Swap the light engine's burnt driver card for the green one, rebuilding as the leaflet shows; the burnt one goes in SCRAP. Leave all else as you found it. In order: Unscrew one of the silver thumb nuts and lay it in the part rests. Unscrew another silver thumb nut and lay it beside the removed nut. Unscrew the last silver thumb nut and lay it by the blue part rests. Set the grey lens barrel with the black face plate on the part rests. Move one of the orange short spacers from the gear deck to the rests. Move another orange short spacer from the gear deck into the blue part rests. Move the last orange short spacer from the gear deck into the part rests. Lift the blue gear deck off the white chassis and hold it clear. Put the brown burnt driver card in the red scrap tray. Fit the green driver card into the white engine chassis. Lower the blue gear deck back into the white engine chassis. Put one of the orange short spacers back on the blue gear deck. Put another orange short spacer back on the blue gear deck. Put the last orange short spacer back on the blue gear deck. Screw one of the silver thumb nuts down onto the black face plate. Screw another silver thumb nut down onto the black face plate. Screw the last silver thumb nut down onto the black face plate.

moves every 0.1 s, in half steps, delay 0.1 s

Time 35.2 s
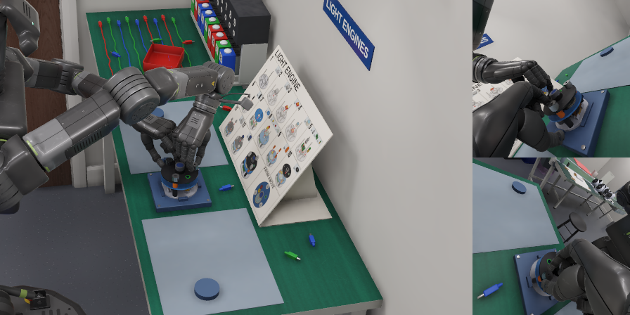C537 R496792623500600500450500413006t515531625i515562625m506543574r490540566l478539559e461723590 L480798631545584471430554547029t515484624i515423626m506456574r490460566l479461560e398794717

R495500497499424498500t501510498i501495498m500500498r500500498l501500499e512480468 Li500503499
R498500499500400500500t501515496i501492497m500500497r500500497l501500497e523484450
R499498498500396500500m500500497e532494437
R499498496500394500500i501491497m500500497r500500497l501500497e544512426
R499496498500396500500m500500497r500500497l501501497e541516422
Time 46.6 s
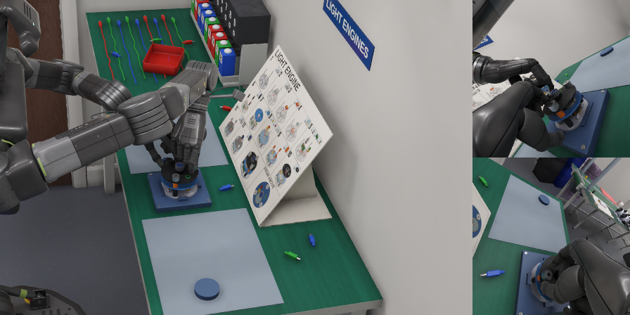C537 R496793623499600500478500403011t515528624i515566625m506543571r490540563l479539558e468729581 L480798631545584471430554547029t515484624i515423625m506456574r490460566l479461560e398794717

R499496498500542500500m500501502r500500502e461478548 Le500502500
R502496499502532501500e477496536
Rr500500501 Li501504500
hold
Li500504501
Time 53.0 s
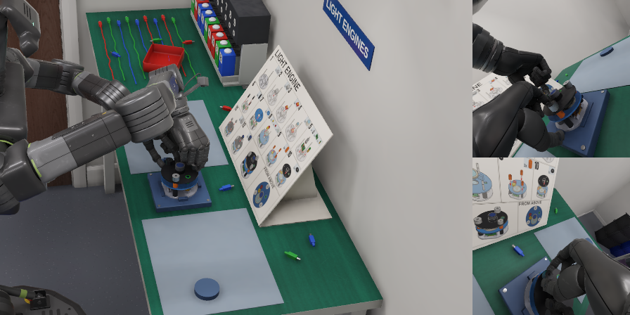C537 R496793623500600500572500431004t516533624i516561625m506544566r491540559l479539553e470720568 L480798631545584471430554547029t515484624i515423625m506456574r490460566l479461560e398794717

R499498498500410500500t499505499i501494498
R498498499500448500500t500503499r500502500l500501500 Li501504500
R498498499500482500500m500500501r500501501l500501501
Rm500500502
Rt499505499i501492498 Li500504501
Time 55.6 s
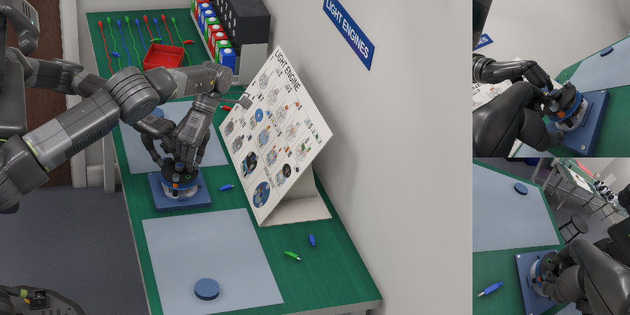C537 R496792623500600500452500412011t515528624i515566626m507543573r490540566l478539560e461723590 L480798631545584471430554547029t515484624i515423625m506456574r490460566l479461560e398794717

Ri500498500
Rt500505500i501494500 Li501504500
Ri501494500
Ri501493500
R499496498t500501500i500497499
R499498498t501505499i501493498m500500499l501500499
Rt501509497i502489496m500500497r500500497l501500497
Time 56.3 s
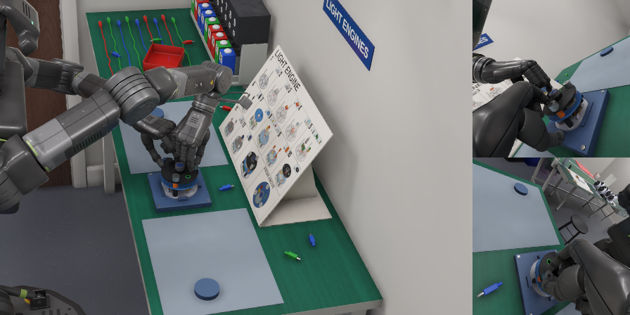C537 R496792623500600500452500412006t515531625i515561626m507543574r490540566l478539560e461723590 L480798631545584471430554547029t515484624i515423625m506456574r490460566l479461560e398794717

R499500498500474500500t501511496i502487495e502496493
R499500496500436500500m500500497r500500497l501500497e511486474
R499498496500406500500t501510497i502488496m500500497r500500497l501501497e522482450
R499498498500396500500m500500497e532492441 Li500505500
R499498498500396500500m500500497r500500497l500500498e540508433
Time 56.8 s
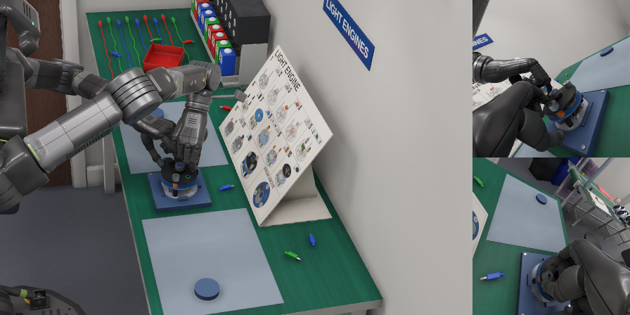C537 R496793623500600500487500401005t515532624i516560625m507544570r490540562l479539556e463721585 L480798631545584471430554547029t515484624i515423625m506456574r490460566l479461560e398794717

R500498500502394499500m500500497r500501497l500500498e543518424
R500498500502396499500 Li501504500
R500496500501396498500m500500497r500501498l500501498e521492426
R500496500499396498500
R498498499500396500500m500501497r499501498
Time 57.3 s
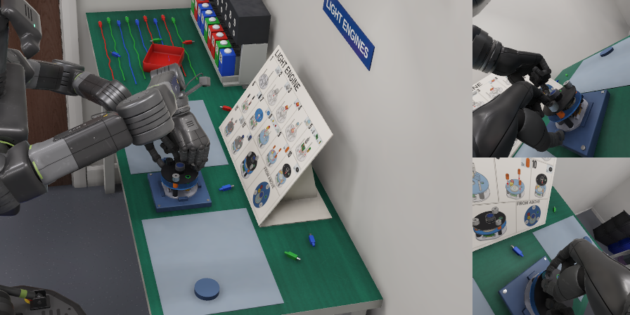C537 R496792623500600500570500428005t515532624i516560625m507544566r490541558l479540553e471721566 L480798631545584471430554547029t515484624i515423625m506456574r490460566l479461560e398794718

R498498499500422500500t500508498i501490497l500501499
R498498499502458499500
R498498499t500509497i502488496r500501499l500501499
R498498499500500500500
hold
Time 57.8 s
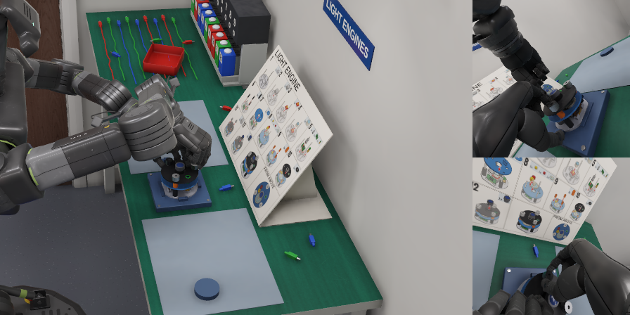C537 R496792623500600500597500476005t516533624i515561626m507545563r490542556l478541551e473720553 L480798631545584471430554547029t515484624i515424625m506456574r490460566l479461560e398794718

Rt499506498i501491497
Rt500502500i500497500
R499498498500510500500t500499500i500501500
R499498498500546500500t500499500i500501500
R499498498500582500500t500498500i500502500
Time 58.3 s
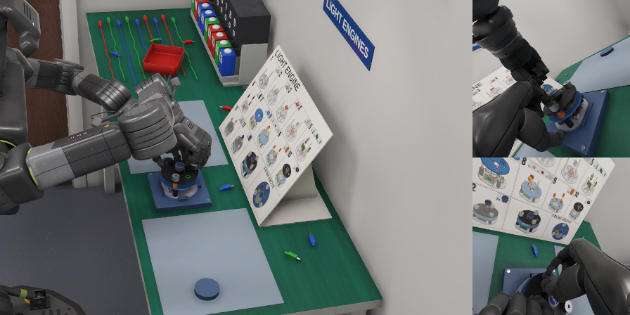C537 R496792623500600500596500471007t516531624i515562626m507545563r490543556l478542551e473720554 L480798631545584471430554547029t515484624i515423626m506456574r490460566l479461560e398794718

R498498499500602500500t500498500i500502500e492520577
R499498498500606500500t500498500i499502500
R499498498500606500500t500499500e497546563 Li500504500
R499498498500606500500i500502499m500499504r500499504l500499503e502564553
R499500496500604500500t500499500r500499503e493540550
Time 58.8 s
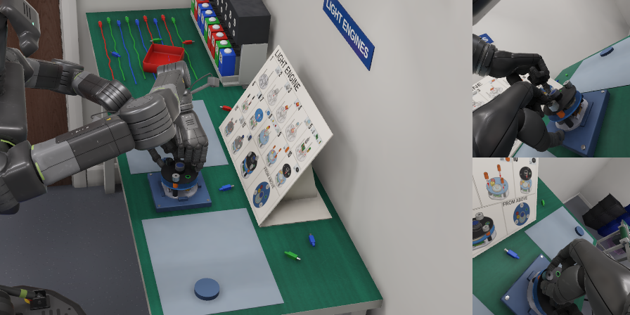C537 R496792623500600500539500408011t516529624i515565626m507545563r490543556l478542551e472726571 L480798631545584471430554547029t515484624i515423626m506456574r490460566l479461560e398794718

R499500496500600500500i500501500m500498505r500498507l501498506e480506549
R499496496500580500500m499500506r500500504e475482546
R498498499500562500500r500500504l500500503e464464549
R499498498500552500500m500501504r500500502l500500502e455458556
R499496498500548500500r500500502e451464557
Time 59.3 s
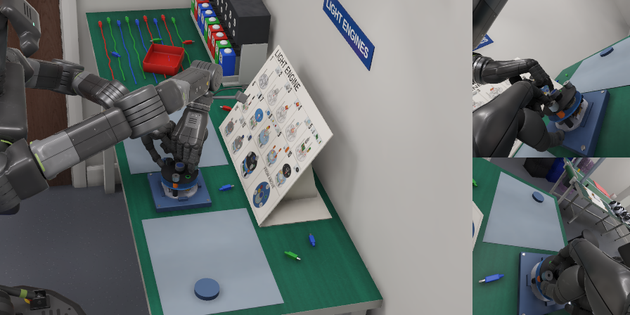C537 R496793623500600499469499405012t515528624i515567626m506543571r490541563l478540557e467728582 L480798631545584471430554547029t515484624i515423626m506456574r490460566l479461560e398794718

R499496498502532499500m500500502r500500502e467482538 Li500503499e496494499
R499498498502514499500m500500502l501500501
Rr500499501
R499498496r500499501
Li501504500
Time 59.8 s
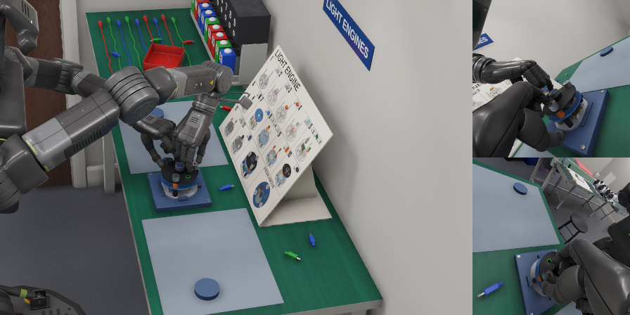C537 R497792623500600500451500413011t515528624i515566626m507543574r490541566l479539559e460723590 L480798631545584471430554547029t515484624i515423625m506456574r490460566l479461560e398793717

hold
hold
R499498498t499501501i500496500
Rt500504501i501494500
Rt500504500i501493500
Rt500506500i501493500
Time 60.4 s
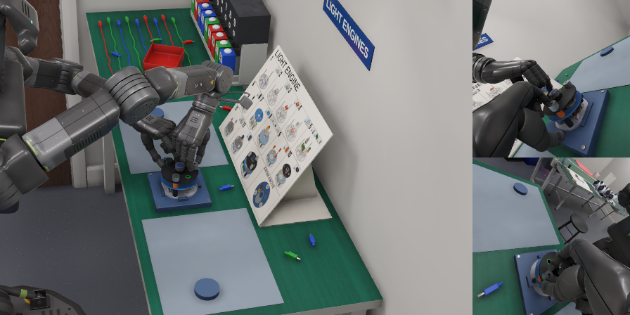C537 R496792623500600500452500412008t515530625i516563626m507543574r490540566l479540559e460723590 L480798631545584471430554547029t515484624i515423625m506456574r490460566l479461560e398793717

Rt500506499i500499499
R499498498500492500500t500504499i501494498
R499500496500458500500t500508497i501489496m500500498r500501498l500500498e505490488
R499500496500422500500t501511496i502485495m500500497r500500497e517484462
R497500497500400500500t501512496m500500497r500500497l501500497e528486444 Li500505500
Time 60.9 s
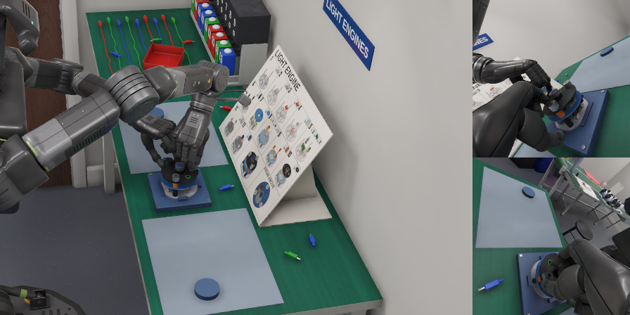C537 R496792623500600500468500405005t515532625i515560626m507544573r490541565l479540558e460722589 L480798631545584470430554547029t515484624i515423625m506456574r490460566l479461560e398794717

R499496498500396500500i502488496m500500497r500500497e533494433
R499498498500392500500m500500497r500500497l501501498e542512428
R500498500500396500500m500500497r500500497l500500498e539516425
R500496500501396498500
R500498500501394498500t499512496m500500497r500500497l500500498e521494426 Li501504500
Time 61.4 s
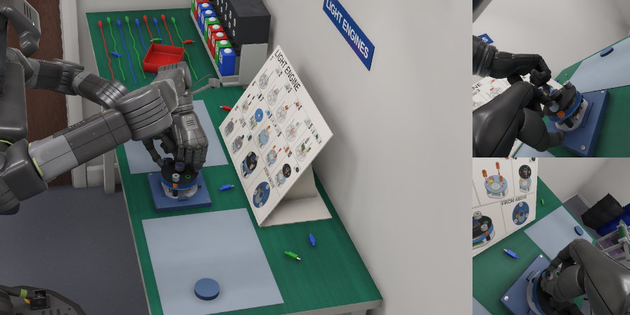C537 R496792623499600500554500416004t517533624i516560626m507544569r490540561l479540555e469722572 L480798631545584471430554547029t515484624i515424625m506456574r490460566l479461560e398794718

R499496498502394499500
R499498498500402500500
R498498499500436500500t500511497i502487496m500500497r500501498l500501498
hold
hold
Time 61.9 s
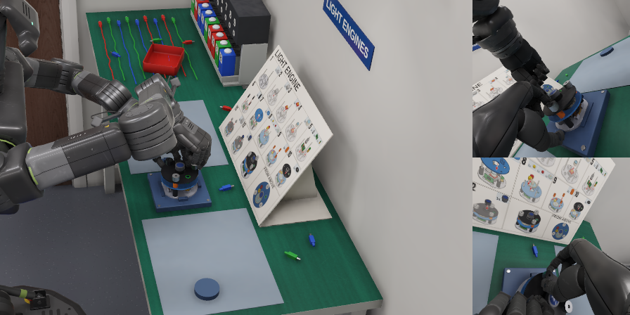C537 R496792623500600500597500475004t516533624i515561626m507544565r490541557l479541552e473720554 L480798631545584471430554547029t515484624i515424625m506456574r490460566l479461560e398794718

Rm500501498r499501499l500501499
hold
Rt500505498i501493498m500501500r500501500 Li501503500
R499496498t500499500i500499500m500499501r501499501l500499500
R499496498500522500500i500501500m500499501
R499496498500560500500t500499500i500502500e494504552
R499498498500592500500t500499500i500502500
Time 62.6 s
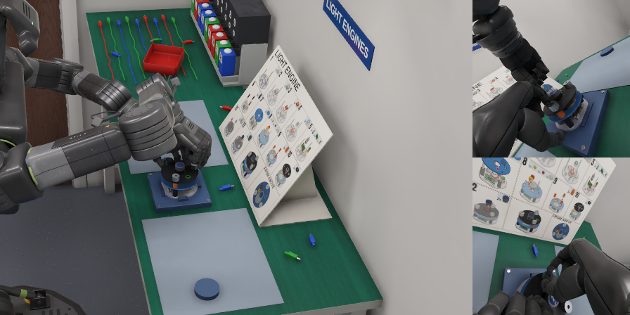C537 R496792623500600500596500471007t516531624i515562626m507544564r491541557l478541551e473720555 L480798631545584471430554547029t515484624i515423626m506456574r490460566l479461560e398794718

R499498498500604500500t500498500i499502500 Li500503500
R499500498500606500500t500497500i499503500
R498498499500604500500m500499503r500499502l501499503e500556560
R497500497500606500500m500500504r499500504 Li500504499
R499500496500606500500i500500499m500500504r499499504l501499506e488528555
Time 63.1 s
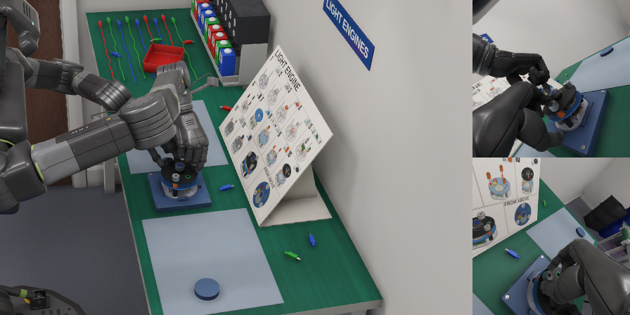C537 R496792623500600500541500409011t515529624i515566626m507544564r491540558l478540552e472728572 L480798631545584471430554547029t515484624i515423626m506456574r490460566l479461560e398794718

R501498496500592500500m499500507r499501505e480498549
R499496498500572500500r500500504e472474547
R497498497500554500500m499500505r500501503l500500502e462458550
R499498498500548500500r500500502l500500502e453456555
R499496498502544499500e456472552 Li500504500e500502500
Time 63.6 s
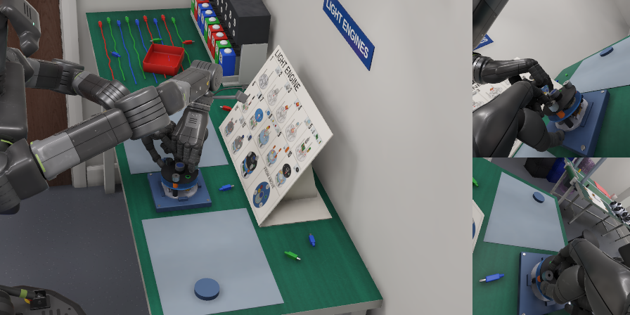C537 R496792623500600500470499405012t515528624i515566625m506543573r490540564l479539558e466727583 L480798631545584471430554547029t515484624i515423625m506456574r490460566l479461560e398794717

R500496500502528499500r500500501
R499496498
hold
hold
hold
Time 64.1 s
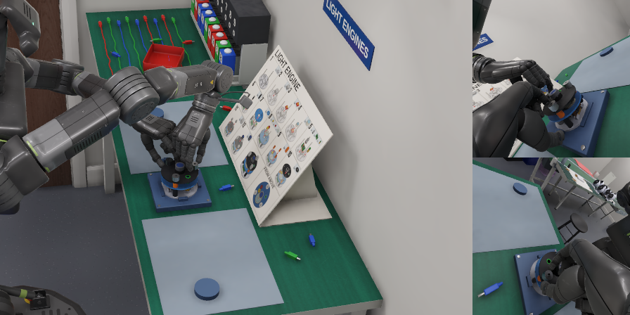C537 R497792623500600500451500413012t515528624i515566625m506543574r490540566l479539559e461723590 L480798631545584471430554547029t515484624i515423625m506456574r490460566l479461560e398794717

Rt500504500i501496500 Li501504500
hold
Rt499504500i500496500
Rt500504500i500496500
Rt500504500i499500500
R499500496500492500500t500503499i500497499
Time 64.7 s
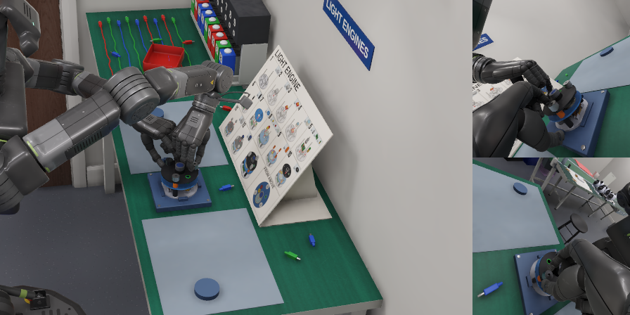C537 R496792623500600500451500413006t515532625i516563626m506543574r490540566l479539559e461723590 L480798631545584471430554547029t515484624i515423625m506456574r490460566l479461560e398794717

R499500496500460500500t501507498i501492498m500500498r500500498l500500498e501488489 Li501505500
R498500494500422500500t501510496i502489496m500500497r500500497e512480470
R497498497500398500500i502490497m500500497l501500497e525482447
R499498496500392500500t500512496i502490497m500500497r500500497e537496432
R499498498500394500500m500500497r500500497l501501498e543512424
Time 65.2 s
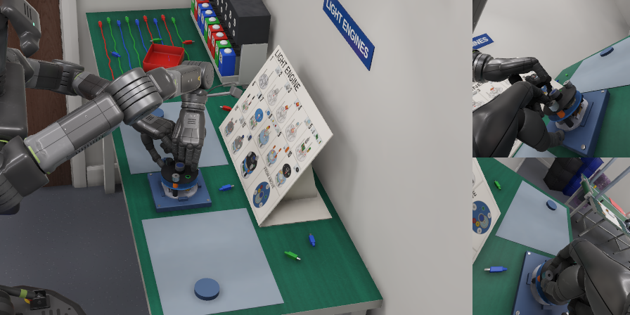C537 R496792623500600500503500400004t517533624i516560625m506544571r490540563l479539557e463720584 L480798631545584471430554547029t515484624i515423626m506456574r490460566l479461560e398794717

R499498498499396498500m500500497l500500498e540516420
R500498500501396498500i501490497m500500497r500500497l500500498
R499498498502394499500e521494426 Li500504500
R499496498500394500500t499511497m500500497r500501497l500501498
R499498498500400500500
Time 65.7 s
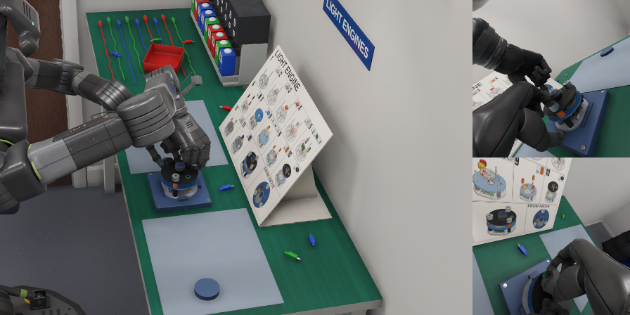C537 R496792623500600500581500441004t516533624i516561625m506544567r490540559l479540554e471720565 L480798631545584471430554547029t515484624i515423626m506456574r490460566l479461560e398794717

R499498498499434498500m500500497l500501498
R499498498m500501498r500501498
R499498498500496500500
R499498498
Rr499502499l500501499
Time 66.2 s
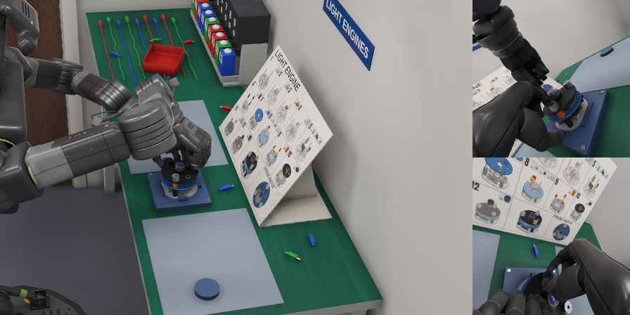C537 R496792623500600500597500476004t516534624i516561625m506545563r490542556l478541552e473720554 L480798631545584470430554547029t515484624i515423626m506456574r490460566l479461560e398794717

Rt500505499i501494499r500501500
Rt500501500i500500501r500499500l500500501
R499498498500522500500t500499500i500501500l500499501 Li501504499
R499498498500562500500t500499499i500501499r500499500e494504552
R499498498502594499500t500498499i500502499
R498498499500606500500t500498500i500503500
R498498499500608500500i500502500
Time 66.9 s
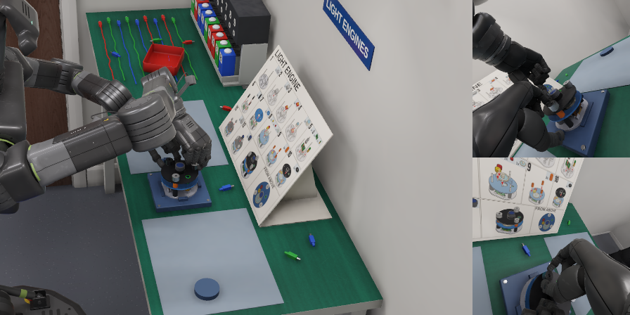C537 R497792623500600500577500436009t516531624i516564625m506545563r490541556l478541552e472721562 L480798631545584471430554547029t515484624i515423625m506456574r490460566l479461560e398794717

R498498501500606500500m500499503r500499502l501500502e500558560 Li500505500
R499498498500606500500t500499500m500498504r500501504l500500503
R499502496500606500500m500499507r500499505l500499503e489530551
R499498496500594500500t500499500l501497504e479498545
R499498498500574500500m500500503r500498504l501498503e470474548
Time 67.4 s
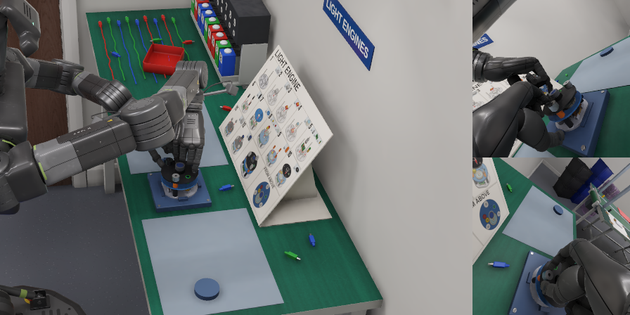C537 R496793623500600500496500400010t515529624i516565625m506543569r490541561l478540555e471731576 L480798631545584470430554547029t515484624i515423625m506456574r490460566l479461560e398794717

R499498496500556500500m500500502l501499503e462460550
R499496496500550500500m500500502e453456556
R499496498502544499500m500500502r500500502e456472552 Le500502500
R500494500502524499500i499500500m500500502l500501501
Rm500500502r500501501
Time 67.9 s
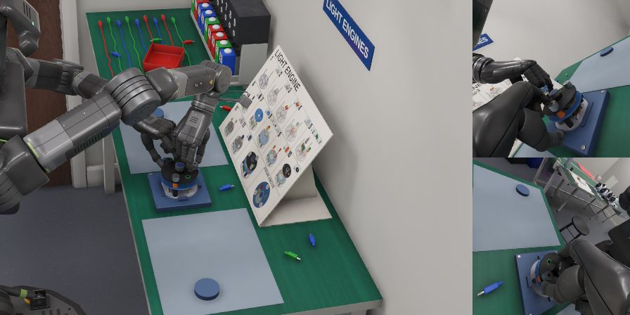C537 R496792623501600500452500412011t515528624i516565625m506543572r490539565l479538558e461723589 L480798631545584471430554547029t515484624i515423625m506456574r490460566l479461560e398794717

R499500496501502502500m500501502r500501501
Rl500500501
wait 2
Rt500504500i501496500
hold
R499496498i500495500
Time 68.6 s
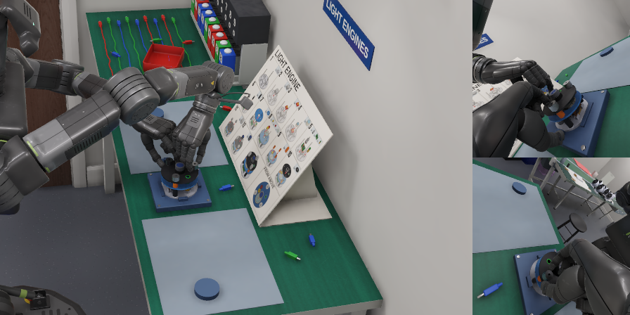C537 R496792623500600500450500413010t515529624i515565625m506543574r491540566l479539560e461723590 L480798631545584471430554547029t515484624i515423625m506456574r490460566l479461560e398794717

Rt500504500i500495500
R498498499500498500500t500501500i500498500
Rt500505499i501494498m500500498r500500499l500500499
R497500497500470500500t501509497i502490496m500500497r500500497l501500497e502492493
R499500496500432500500t501510496i502489496m500500497e507480473
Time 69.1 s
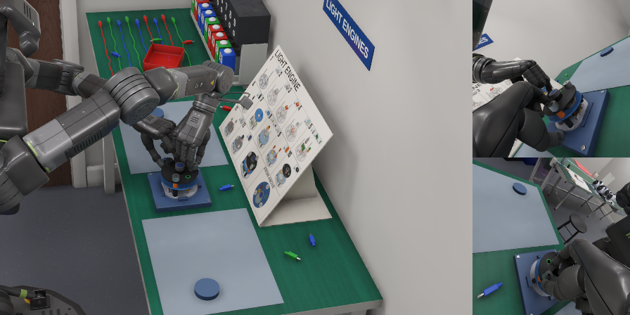C537 R496792623500600500451500413006t516532624i515562626m506544574r491540566l479539560e461723590 L480798631545584471430554547029t515484624i515423625m506456574r490460566l479461560e398794717

R499498496500402500500t500511497i501489497m500500497r500500497l501501497e520478451
R499498498500392500500t500512497i501490497m500500497r500500497l501500497e530488438
R499498498500394500500m500500497e539504425
R499498498502394499500m500500497r499500497l500500498e543514422
R499498498501396498500
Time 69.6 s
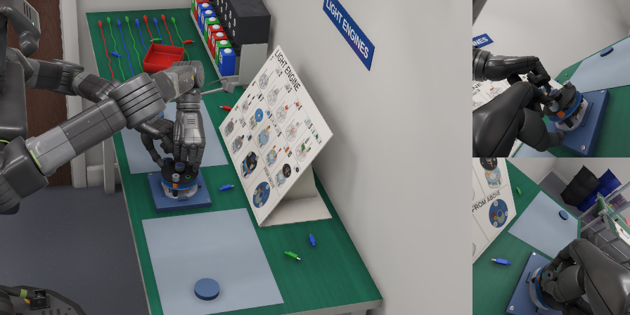C537 R496792623499600499525500403004t516533624i515561625m507544569r491540561l480539555e466720578 L480798631545584471430554547029t515484624i515423625m506456574r490460566l479461560e398794717

R499498498501394498500m500500497r500501497l500500498e524496421
R499498498499394498500
R499498498500394500500t500510497i502489497m500500497r500501498l500501498
R499498498500422500500
R499498498500462500500 Li501504500
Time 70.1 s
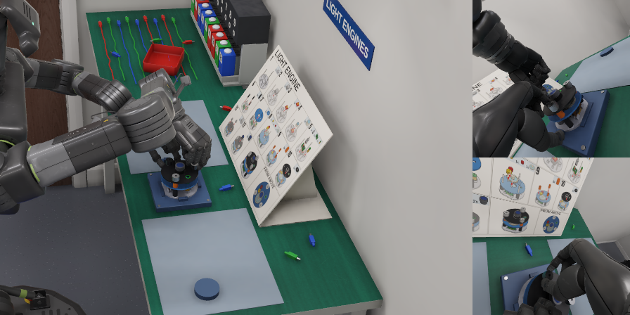C537 R496792623500600500592500460004t516533624i515561625m507544565r491541557l479540552e472720558 L480798631545584471430554547029t515484624i515423625m506456574r490460566l479461560e398794717

Rm500501498r499501499l500501499
hold
hold
Rt501507498i501493498r500501500
R499498498500508500500t500502500i500498500m500500501r501500500
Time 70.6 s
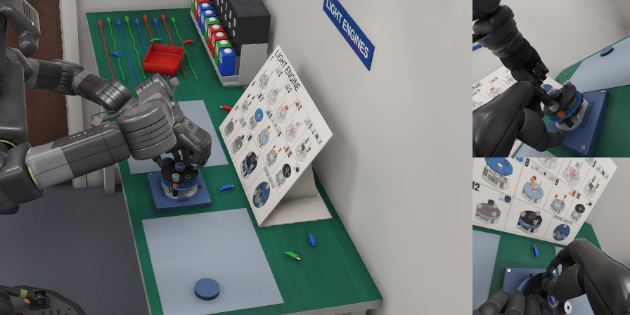C537 R496792623500600500597500476005t515533624i516561626m507545562r490542556l478541551e473719554 L480798631545584471430554547029t515484624i515423626m506456574r490460566l479461560e398794717

R499498498500542500500t500499500i500501500e495500535
R499498498500578500500t500499500i500501500r500499500 Li501504499
R499498498500602500500t500498500i500502500e491518579
R498498499500606500500t501498500i500503500
R498498499500608500500t501497500i500503500e501556564
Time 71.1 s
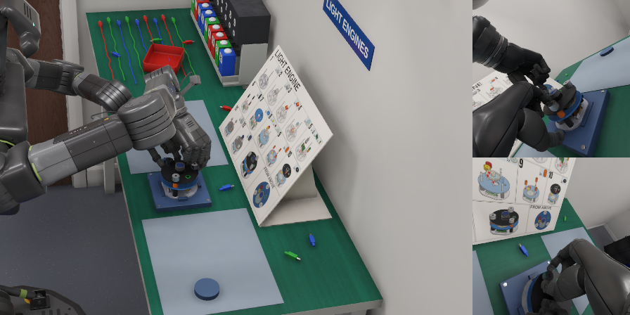C537 R497792623500600500571500430009t515530625i516563626m507545563r490541556l478541551e472721564 L480798631545584471430554547029t515484624i516423625m506456574r490460566l479461560e398794717

R498500499500608500500t500498500m500499503r500499502l500499501e506574552 Li500505500
R499500496500608500500r500499506l501498505e495546549
R499498496500602500500m500499504r500499505l500499504e481508553
R499498496500584500500i499500500l500499503e476486548
R498498499500564500500m500498505r500500502l500500502e463464547
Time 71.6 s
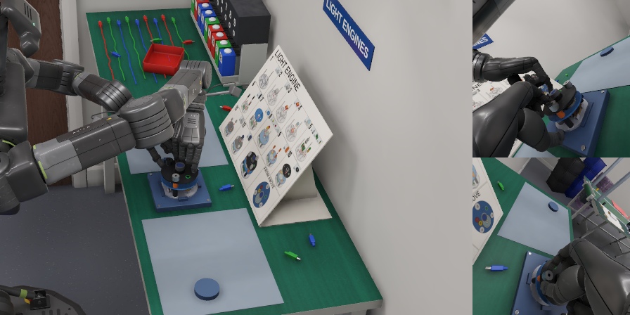C537 R496792623500600500489500401012t515528625i516566626m507544567r490540561l478540555e470731578 L480798631545584471430554547029t515484624i515423625m506456574r490460566l479461560e398794717

R499498496500552500500r500500502e455454554 Li500505500
R499496498500548500500m500499504r500500502l501500502e454466558
R502496499502536499500r500500502e468486542 Le498496501
Rr500500502l500500502
Rm499501501r500500502l500500502
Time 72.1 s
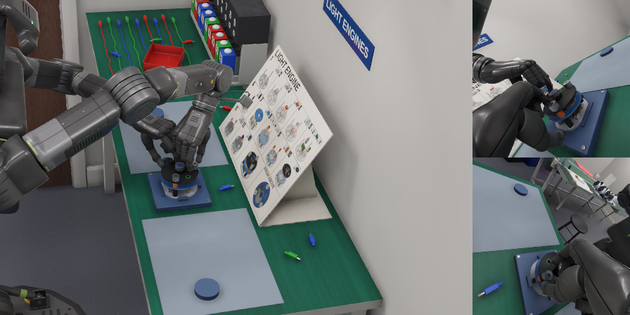C537 R497792623500600500451500413011t515528625i515566626m507542572r490540564l479539558e461723590 L480798631545584471430554547029t515484624i515423626m506456574r490460566l479461560e398794717

hold
Rm500501501
Rm500501501
Rm500501501
hold
R497498497 Li501504499
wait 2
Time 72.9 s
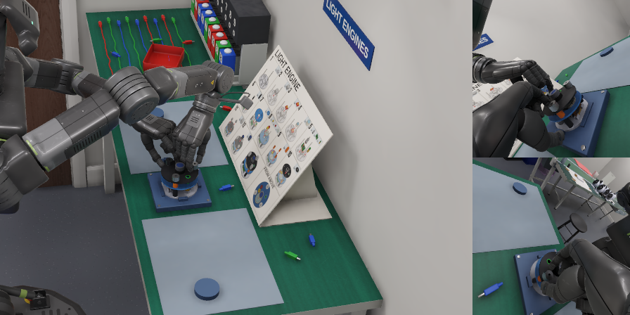C537 R497792623500600500451500413012t515528625i515566626m506543574r490540566l479539559e460723590 L480798631545584471430554547029t515484624i515423625m506456574r490460566l479461560e398794717

hold
Rt500504500i501494500
Rt500506500i501493500 Li501505500
Ri501493500
Rt500505500i500497499
Rt501504499i501493498
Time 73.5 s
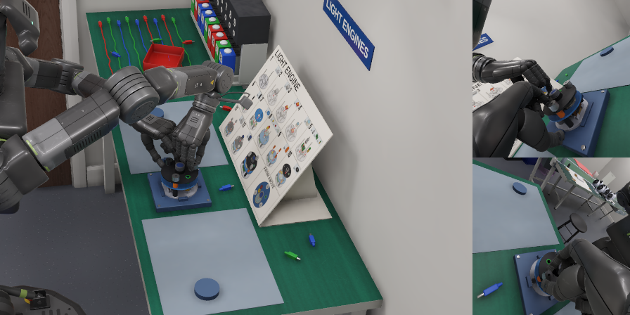C537 R496792623500600500451500413006t515532625i516562627m506544574r490540566l479539559e460723590 L480798631545584471430554547029t515484624i515423625m506456574r490460566l479461560e398794717

R499498496500494500500t501508497i502489496m500500498r500501498l500500498
R497500497500464500500t501512496i502486496m500500497r500500497l501500497e500488492
R497500497500432500500m500500497r500500497e509482473 Li500505500
R499498496500410500500m500500497r500500497l501501498e518480460
R499498498500406500500m500500497r500500497l500500498e527490447
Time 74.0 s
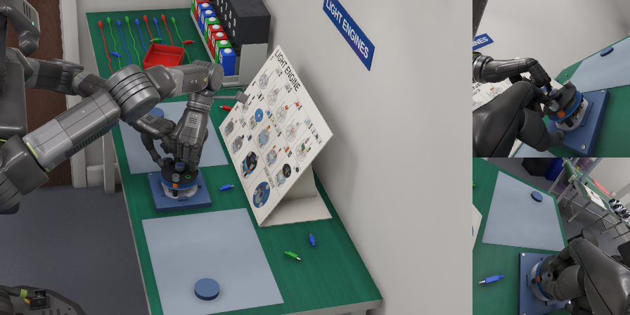C537 R496792623500600500479500402005t516532625i516560626m506544571r490540563l479539557e461721587 L480798631545584470430554547029t515484624i515423625m506456574r490460566l479461560e398794717

R498498499500406500500m500500497r500500497l500500498e530496438
R498500499500406500500e539512429
R500498500501406498500m500500497r500500497l500501498e531504431
R499498498501412498500
R498498499500444500500
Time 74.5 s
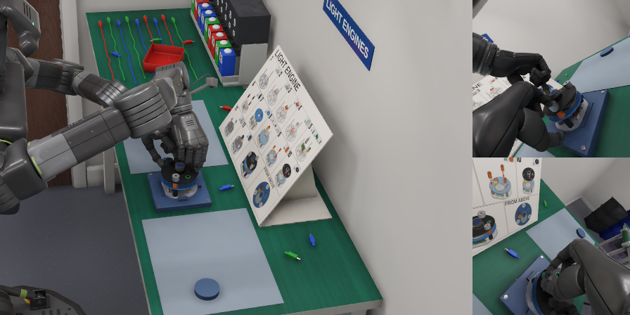C537 R496792623500600500557500418004t516533625i516560626m506544567r490540559l479540553e469720572 L480798631545584471430554547029t515484624i515424625m506456574r490460566l479461560e398794717

R498498499500476500500t499512496m500500497r500501498l500501498 Li501504500
hold
hold
R499498498500502500500t499511497i502486495m500501499r499502499
Rt500505499i501493498r500501500
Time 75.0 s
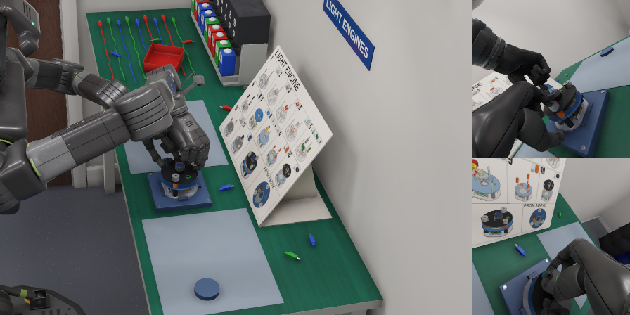C537 R496792623500600500571500430004t516533624i515561626m507544564r491541556l478541551e469718567 L480798631545584471430554547029t515484624i515424626m506456574r490460566l479461560e398794718

Rt501500500i501500500m500500501r500499500
R498498499500522500500t500499500i500501500m500499501 Li501504500
R499498498500556500500t500499500i500501500r500499500e502528529
R499498498500584500500t500498500i499502500e512564536
R499500498500594500500t500497500i499502500e518586534
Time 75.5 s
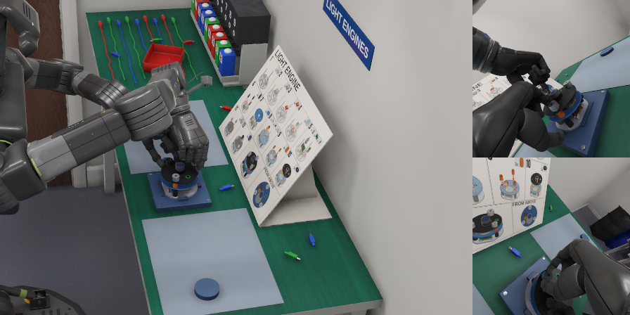C537 R496792623500600500553500415007t516531625i516563626m507544564r491540556l478541551e469720570 L480798631545584471430554547029t515484624i515423626m506456574r490460566l479461560e398794718

R499500496500596500500t500495500i499505499m500499503r500500503l500499503e504560538 Li500504499
R498500494500594500500t500498500i500503499m500499505r500499504e488518545
R497496497500584500500t499499500m500500504r500500507l501498504e474482547
R498498499500566500500i500499500m500500502l501499504e463464554
R498498499500554500500m500500502r500500503l500499504e453456556 Le500502500
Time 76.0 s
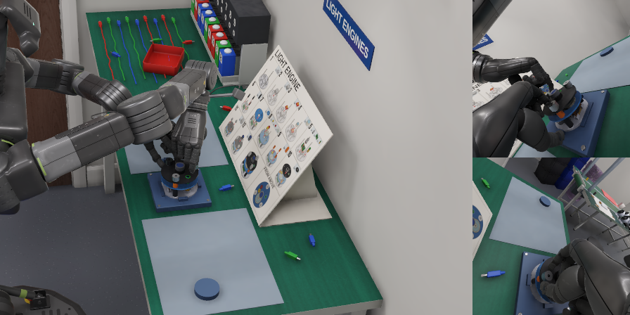C537 R496792623500600500478500402013t515528625i515567626m507543569r491540562l479540555e469730580 L480798631545584471430554547029t515484624i515423625m506456574r490460566l479461560e398794717

R501496498502548499500r500500502l500500504e453468556 Le500502500
R501496498502536501500m500500502r499500502l500500502e468486540
Rm500500502
R499498496501504502500m500500502
Rm500500502
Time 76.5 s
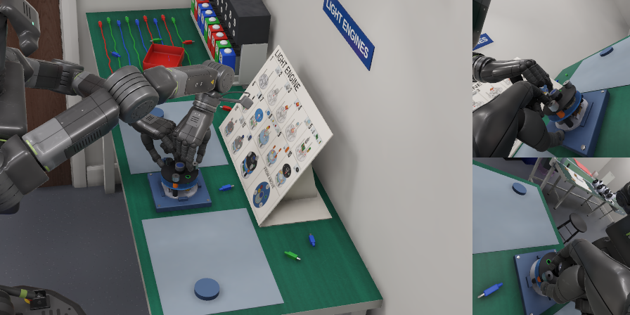C537 R497792623500600500451500413012t515528625i515566626m507543571r490540565l479539559e460723590 L480798631545584471430554547029t515484624i515423625m506456574r490460566l479461560e398794717

Rm499500502
R498500499t500504500i500495500m499501502 Li500504500
Rt500506500i501494500
R498500499i501493500
Rt500505500
Rt500504498i500495498 Li501505500
